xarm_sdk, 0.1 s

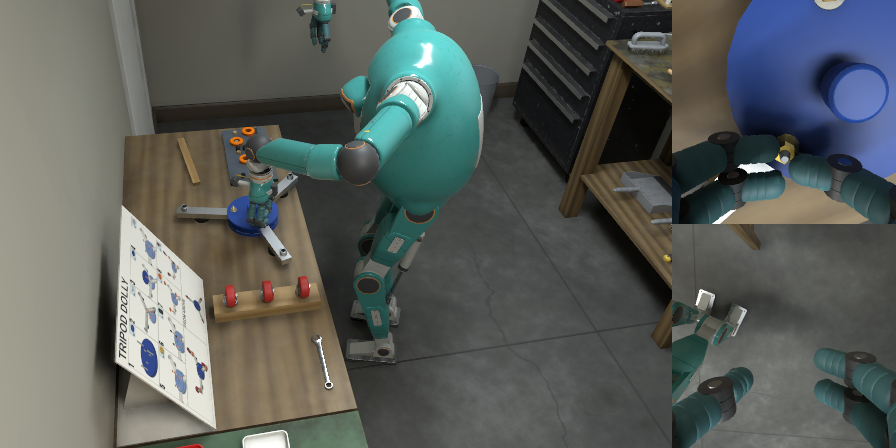R 307 -310 210, 0 0 -100, 47 -88 0, 40, tips 0 -29 145, 12 28 146, -12 28 146. L 350 410 39, -1 -1 -100, -18 -98 1, 3, tips 0 12 130, 12 -11 131, -12 -6 130. Base. Camera 46 1694 1187, 6 -75 -66, -99 -13 5
right.set_servo_cartesian([307.2, -310.2, 209.9, -179.8, -0.1, 28.0])
right.set_gripper_position(267)
right.move_thumb(0.0, -29.0, 145.3)
right.move_index(11.5, 27.7, 146.5)
right.move_middle(-11.5, 27.7, 146.3)
left.set_servo_cartesian([350.4, 409.7, 38.9, 179.5, 0.5, -10.5])
left.set_gripper_position(21)
left.move_thumb(0.0, 11.6, 129.7)
left.move_index(11.5, -10.8, 130.8)
left.move_middle(-11.5, -6.4, 129.7)
base.move(0.0, 0.0, 0.0)

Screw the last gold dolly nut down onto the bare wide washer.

right.set_servo_cartesian([307.2, -310.1, 210.0, -179.8, -0.1, 28.0])
right.set_gripper_position(265)
right.move_thumb(0.0, -29.1, 145.2)
right.move_index(11.5, 27.5, 146.4)
right.move_middle(-11.5, 28.3, 146.3)
left.set_servo_cartesian([351.4, 412.0, 39.0, 179.1, 0.1, -39.0])
left.set_gripper_position(0)
left.move_thumb(0.0, 7.2, 127.4)
left.move_index(11.5, -6.9, 129.4)
left.move_middle(-11.5, -5.0, 129.0)
